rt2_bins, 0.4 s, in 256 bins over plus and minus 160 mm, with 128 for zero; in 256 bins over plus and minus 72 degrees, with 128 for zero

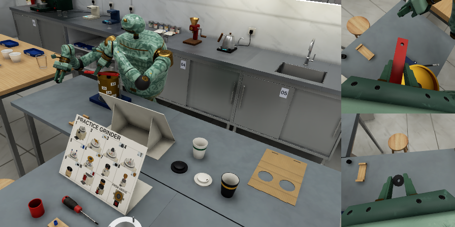R 589 -275 185, 60 10 -80, 17 -99 1, 28. L 450 -57 257, 26 -49 -83, -89 -46 -1, 29. Base. Camera 1545 1176 939, -73 -44 -52, -54 84 5

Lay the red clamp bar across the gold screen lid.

0 128 128 128 128 128 128 212 72 119 139 128 128 100 255 128 128 128
